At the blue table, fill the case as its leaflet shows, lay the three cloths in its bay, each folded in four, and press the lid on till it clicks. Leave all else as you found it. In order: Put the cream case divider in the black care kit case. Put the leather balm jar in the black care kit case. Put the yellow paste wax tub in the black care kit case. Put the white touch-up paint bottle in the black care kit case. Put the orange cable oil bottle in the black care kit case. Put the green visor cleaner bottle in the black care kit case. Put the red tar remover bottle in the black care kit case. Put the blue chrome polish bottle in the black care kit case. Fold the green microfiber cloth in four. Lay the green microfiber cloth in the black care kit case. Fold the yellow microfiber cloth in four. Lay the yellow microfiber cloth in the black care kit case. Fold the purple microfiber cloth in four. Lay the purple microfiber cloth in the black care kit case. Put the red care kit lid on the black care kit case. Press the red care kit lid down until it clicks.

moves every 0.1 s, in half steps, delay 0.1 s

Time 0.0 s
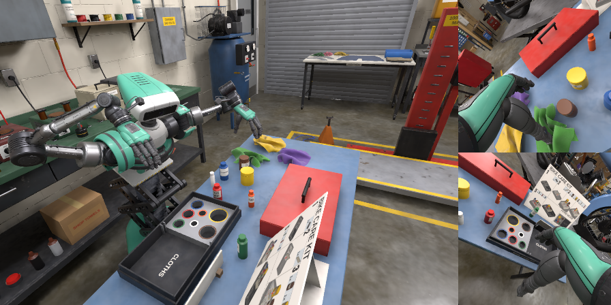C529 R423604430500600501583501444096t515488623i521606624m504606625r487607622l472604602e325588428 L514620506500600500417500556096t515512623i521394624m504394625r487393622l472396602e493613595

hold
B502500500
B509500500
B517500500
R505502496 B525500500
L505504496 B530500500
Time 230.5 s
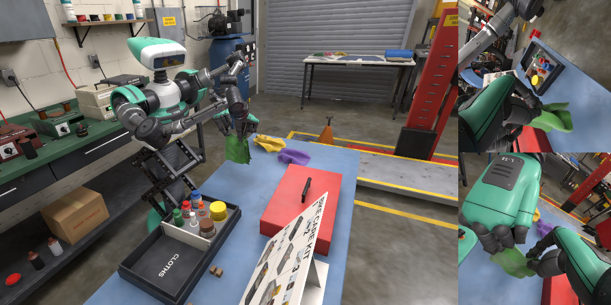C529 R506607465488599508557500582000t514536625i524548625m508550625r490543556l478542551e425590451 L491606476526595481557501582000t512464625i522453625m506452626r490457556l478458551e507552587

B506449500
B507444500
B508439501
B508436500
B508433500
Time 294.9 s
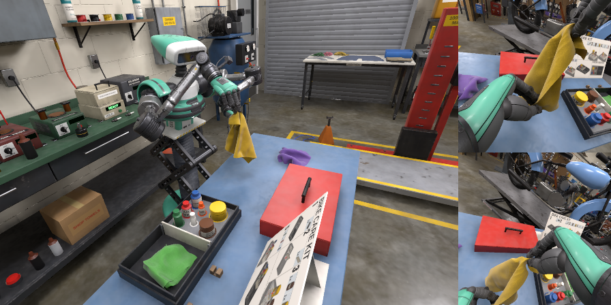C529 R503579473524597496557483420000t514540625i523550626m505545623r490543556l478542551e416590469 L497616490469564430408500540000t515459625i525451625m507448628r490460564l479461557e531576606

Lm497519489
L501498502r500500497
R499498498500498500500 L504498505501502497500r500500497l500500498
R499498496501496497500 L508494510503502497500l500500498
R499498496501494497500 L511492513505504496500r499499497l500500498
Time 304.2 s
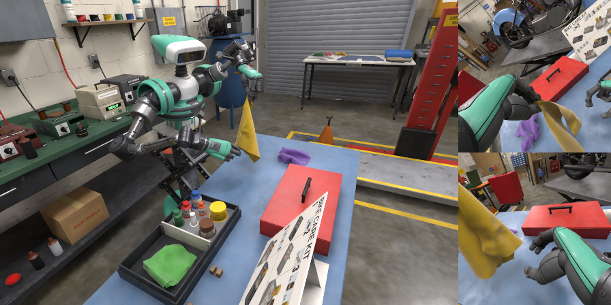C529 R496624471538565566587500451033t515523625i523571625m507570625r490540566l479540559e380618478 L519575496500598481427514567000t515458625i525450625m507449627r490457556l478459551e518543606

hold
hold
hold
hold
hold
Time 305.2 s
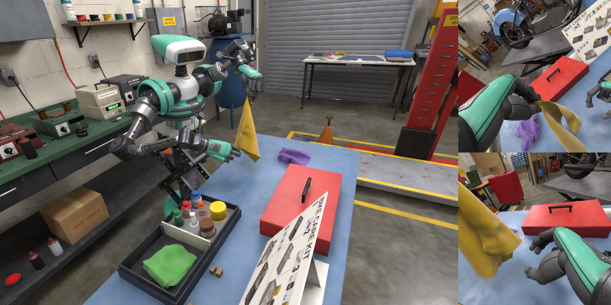C529 R496624471538564566587500451033t515523625i523571625m507570625r490540566l479540559e380618478 L519575496500598481427514567000t515458625i525450625m507449627r490457556l478459551e518543606

hold
hold
hold
hold
hold
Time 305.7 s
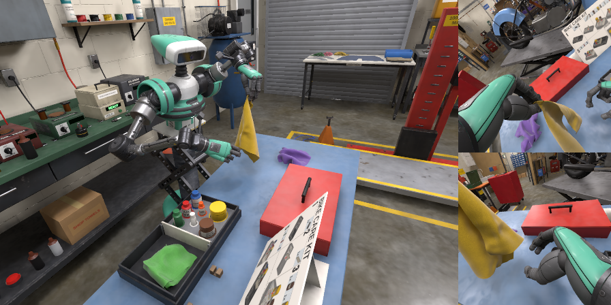C529 R496624471538564566587500451033t515523625i523571625m507570625r490540566l479540559e380618478 L519575496500598481427514567000t515458625i525450625m507449627r490457556l478459551e518543606

hold
hold
hold
hold
hold
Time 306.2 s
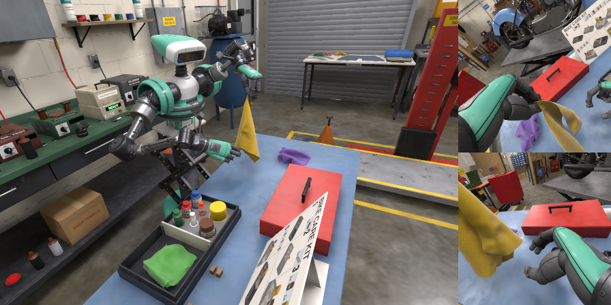C529 R496624471538564566587500451033t515523625i523571625m507570625r490540566l479540559e380618478 L519575496500598481427514567000t515458625i525450625m507449627r490457556l478459551e518543606

hold
L498498501499502498500
L498498501501506496500
L498500501502510493500
L498500501501514491500
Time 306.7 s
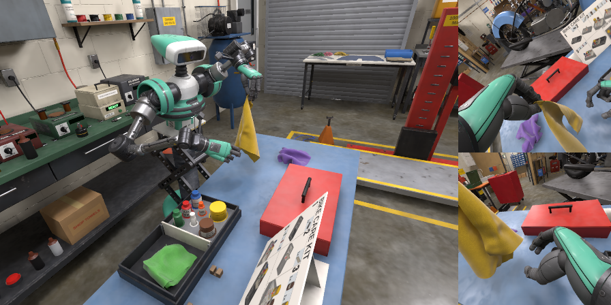C529 R496624471538564566587500451033t515523625i523571625m507570625r490540566l479540559e380618478 L519574496502598481429515569000t515458625i525450625m507449627r490457556l478459551e518543606

L499500503500520489500e505498513
L499498503502524489500
L497498503503526486500
L496500501503528484500
L496500501501530485500
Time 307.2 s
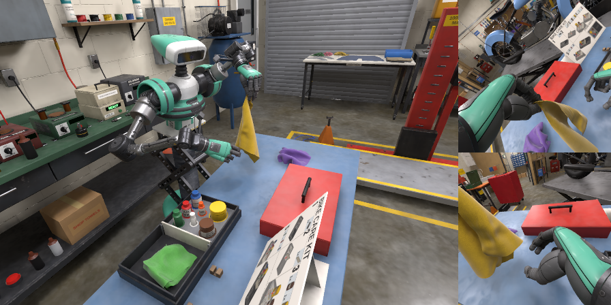C529 R496624471538565566587500451033t515523625i523571625m507570625r490540566l479540559e380618478 L519575497509598481447521582000t515457625i525450625m507449627r490457556l478459551e519544608

L497500503503530484500
L499500503503528484500
L496500501503528484500
L497500503503530484500
L497498503503530484500e509508512
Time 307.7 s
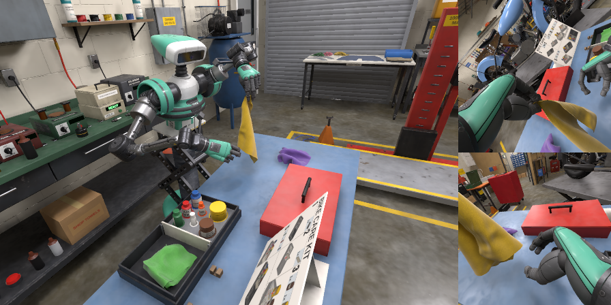C529 R496624471538564566587500451033t515523625i523571625m507570625r490540566l479540559e380618478 L518575497519596480475525594000t515457625i525450625m507449627r490457556l478459551e522547611

L499500503502528487500
L499500503502528487500
L497500503503530484500
L497500503503530484500
L497500503503528484500
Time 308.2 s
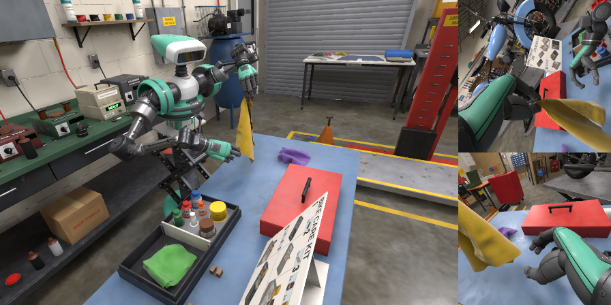C529 R496624471538564566587500451033t515523625i523571625m507570625r490540566l479540559e380618478 L518575497527593476505524597000t515457625i525450625m507449627r490457556l478459551e525550614

L497500503503528484500e505506507
L497500503503530484500
L499498503503530484500
L499500503503528484500
R500500500 L499500503503528484500
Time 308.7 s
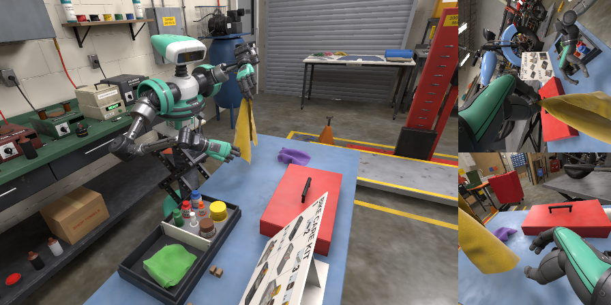C529 R496624471538564566587500451033t515523625i523571625m507570625r490540566l479540559e380618478 L518574498533589470534519592000t515457625i525450625m507449627r490457556l478459551e527553615

L499502503503528486500
L497500503502526487500
L497500503502524487500
L499498504502522489500
L499500503503520490500
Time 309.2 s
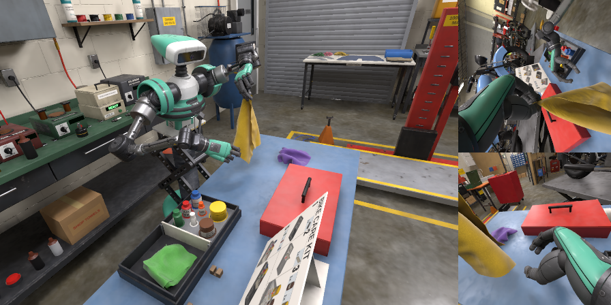C529 R496625471538565566587500451033t515523625i523571625m507570625r490540566l479540559e380618478 L518575498537585463557511582000t515457625i525450625m507449627r490457556l478459551e529557614

L499500503501516491500
L499500503501514491500
L499500503502512493500
L498500501501510496500e499498496
L500500500501508496500
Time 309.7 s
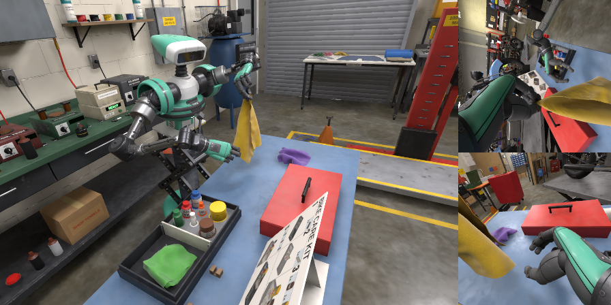C529 R496625471538564566587500451033t515523625i523571625m507570625r490540566l479540559e380618478 L517575499538583459568505573000t515456625i525450625m507449627r490457556l478459551e529559613

L501498502501506497500
L498498501501504497500
L498500501
L500500500500502500500
hold
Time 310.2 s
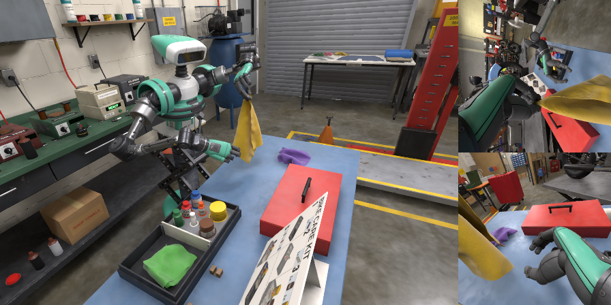C529 R496624471538565566587500451033t515523625i523571625m507570625r490540566l479540559e380618478 L517575499538582458571503570000t515456625i525450625m507449627r490457556l478459551e529559613

hold
hold
hold
hold
hold
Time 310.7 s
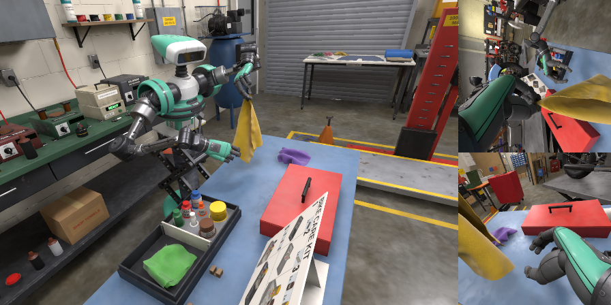C529 R496625471538564566587500451033t515523625i523571625m507570625r490540566l479540559e380618478 L518575499538582457572503570000t515456625i525450625m507449627r490457556l478459551e529559613

hold
hold
hold
hold
hold
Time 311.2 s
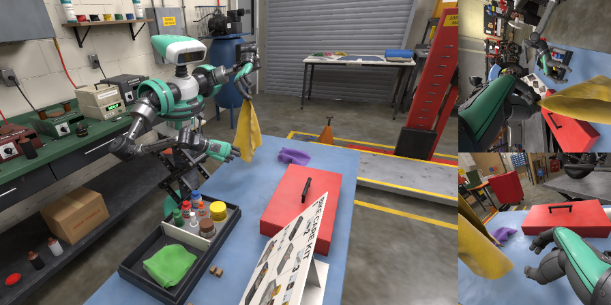C529 R496625471538564566587500451033t515523625i523571625m507570625r490540566l479540559e380618478 L518575499538582457572503570000t515456625i525450625m507449627r490457556l478459551e529559613

hold
hold
hold
hold
hold
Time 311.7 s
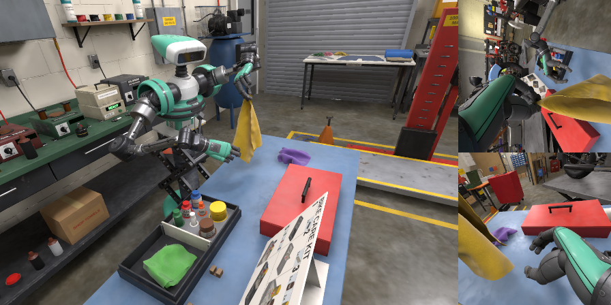C529 R496625471538564566587500451033t515523625i523571625m507570625r490540566l479540559e380618478 L518575499538582457572503570000t515456625i525450625m507449627r490457556l478459551e529559613

hold
hold
hold
hold
hold
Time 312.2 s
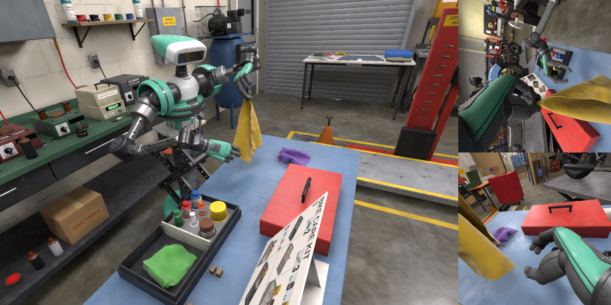C529 R496625471538564566587500451033t515523625i523571625m507570625r490540566l479540559e380618478 L518575499538582457572503570000t515456625i525450625m507449627r490457556l478459551e529559613

hold
hold
hold
hold
hold
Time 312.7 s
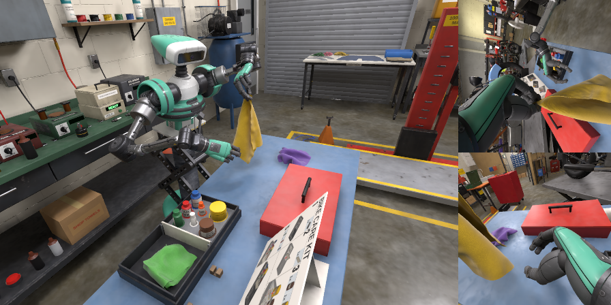C529 R496625471538564566587500451033t515523625i523571625m507570625r490540566l479540559e380618478 L518575499538582457572503570000t515456625i525450625m507449627r490457556l478459551e529559613

hold
hold
hold
R503500501500498500500t500502500i500499500m500499500
R508502504500494500500t500509498i500496499m499496499r500500499l500500499
R513502506500490500500t500503500i500498500m500498500r500500501l500499500
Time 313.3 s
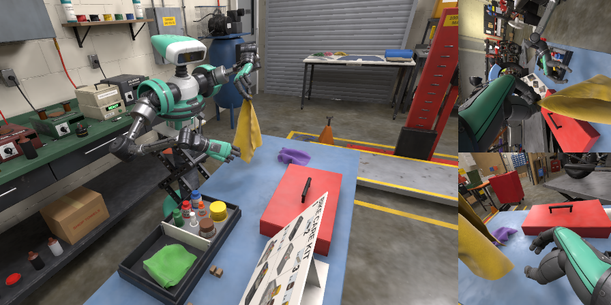C529 R497625471537564567587500451032t515524624i523570625m507570625r490540566l479540559e380618478 L517575499538582457572503570000t515456625i525450625m507449627r490457556l478459551e529559613

R517504506500486500500t500507498i500497499m500497499r500501500
R522504507498484501500t501513497i499493499m500494498r500501498l500500498
R524504508498482501500t500501500i500499500m500499500r500501500l500500501
R527506509498480501500t500505499i500497499m500497499r500500499l500501499
R527506509498480501500t499490502i501503501m500503502r500500502l500500502
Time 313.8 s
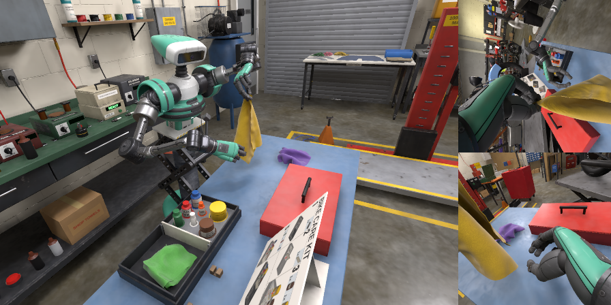C529 R502626473527565571594500465015t516534623i523565625m506565624r490541565l479539559e390621477 L518575499538582457572503570000t515456625i525450625m507449627r490457556l478459551e529559613

R528504511498480501500
R526504512498480501500
R525506510498480501500t500497501m500501500
R525506510497482499500i500501500
R527506516497482499500
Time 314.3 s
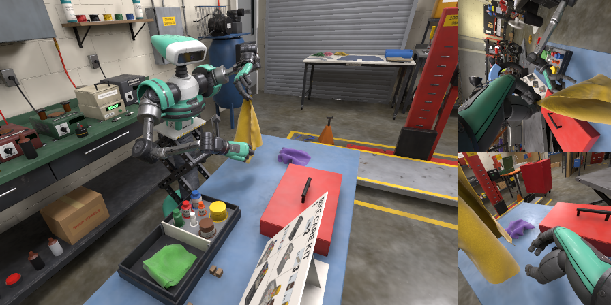C529 R508628476513566574599500483026t515526624i524567625m506567625r490541566l478539560e404622477 L518575499538582457572503570000t515456625i525450625m507449627r490457556l478459551e529559613

R527506522498484501500
R527506526
R526506529500498500500
R522506530
R517504530
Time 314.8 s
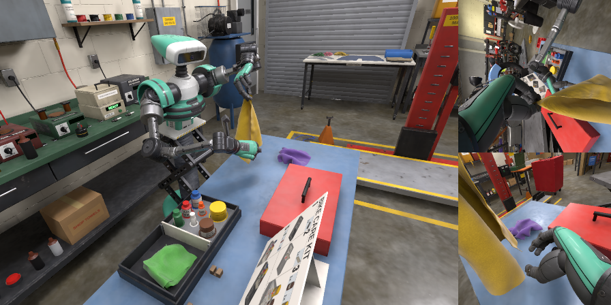C529 R515630482506567574600500492026t515526624i524567625m506567625r490541566l478539560e414622478 L518575499538582457572503570000t515456625i525450625m507449627r490457556l478459551e529559613

R516504526
R514504520
R510502516
R505500509
R502500506
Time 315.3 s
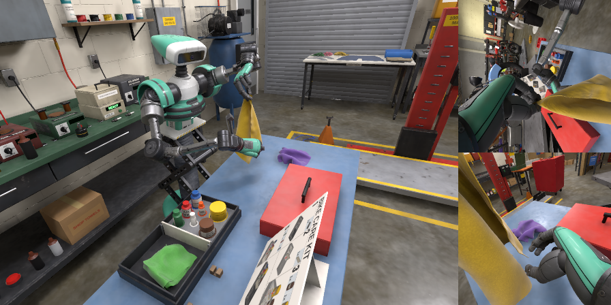C529 R519631488506567574600500492026t515526624i524567625m506567625r490541566l478539560e416623480 L518575499538582457572503570000t515456625i525450625m507449627r490457556l478459551e529559613

hold
hold
hold
R501500504
R505500507
R509502514
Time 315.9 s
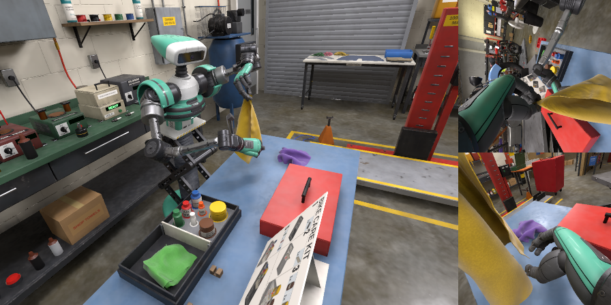C529 R519631489506567574600500492026t515526624i524567625m506567625r490541566l478539560e416624480 L518575499538582457572503570000t515456625i525450625m507449627r490457556l478459551e529559613

R511502519
R513502523
R514500520
R510500516
R506500511
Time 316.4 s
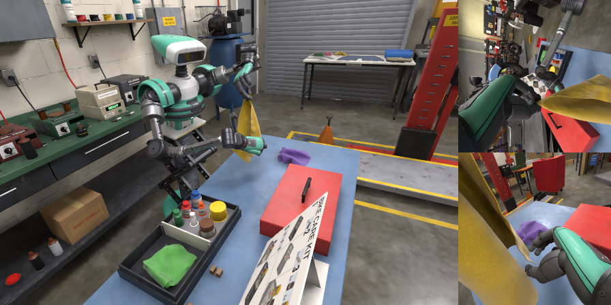C529 R523632494506567574600500492026t515526624i524567625m506567625r490541566l478539560e418625481 L518575499538582457572503570000t515456625i525450625m507449627r490457556l478459551e529559613

hold
R501500502
hold
hold
Rt500506500i500495500m500495500
hold
